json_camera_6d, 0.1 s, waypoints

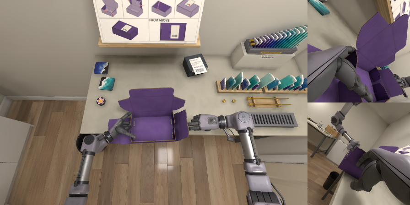R 198 138 743, -58 30 75, -81 -20 -55, 50, tips 15 13 124, 23 79 125, 5 78 125, -11 40 66, -27 38 59. L -100 123 761, 100 2 3, 0 84 -54, 96, tips 16 19 120, 29 -131 110, 5 -139 114, -11 -40 66, -27 -37 59. Base. Head 0 69. Camera 1661, 0 -36 -93
{"right": {"position": [0.198, 0.138, 0.743], "rotation": [0.010, 0.933, -0.360, -0.811, -0.204, -0.548], "gripper": 0.050, "thumb": [0.015, 0.013, 0.124], "index": [0.023, 0.079, 0.125], "middle": [0.005, 0.078, 0.125], "ring": [-0.011, 0.040, 0.066], "little": [-0.027, 0.038, 0.059]}, "left": {"position": [-0.100, 0.123, 0.761], "rotation": [0.038, -0.537, -0.843, 0.000, 0.843, -0.537], "gripper": 0.096, "thumb": [0.016, 0.019, 0.120], "index": [0.029, -0.131, 0.110], "middle": [0.005, -0.139, 0.114], "ring": [-0.011, -0.040, 0.066], "little": [-0.027, -0.037, 0.059]}, "base": [0.000, 0.000, 0.000], "head": [-0.001, 1.201]}

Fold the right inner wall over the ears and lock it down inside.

{"right": {"position": [0.174, 0.134, 0.731], "rotation": [0.009, 0.932, -0.361, -0.804, -0.208, -0.557], "gripper": 0.052, "thumb": [0.015, 0.014, 0.124], "index": [0.023, 0.081, 0.125], "middle": [0.005, 0.081, 0.125], "ring": [-0.011, 0.040, 0.067], "little": [-0.027, 0.038, 0.060]}, "left": {"position": [-0.101, 0.130, 0.768], "rotation": [0.010, -0.534, -0.845, -0.028, 0.845, -0.534], "gripper": 0.096, "thumb": [0.011, 0.020, 0.120], "index": [0.028, -0.129, 0.111], "middle": [0.005, -0.139, 0.114], "ring": [-0.011, -0.040, 0.066], "little": [-0.027, -0.038, 0.059]}, "base": [0.000, 0.000, 0.001], "head": [0.005, 1.200]}
